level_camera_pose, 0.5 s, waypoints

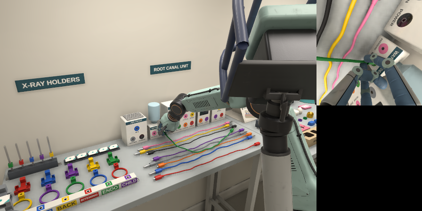R 20 509 955, -28 79 54, -38 -61 70, 22, tips 0 28 101, 10 -11 142, -9 -11 141. Base. Camera 553, -1 36 93, 100 2 0
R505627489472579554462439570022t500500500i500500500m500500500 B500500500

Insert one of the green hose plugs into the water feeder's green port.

R505627489472579554462439570030t500500498i511507501m488507502
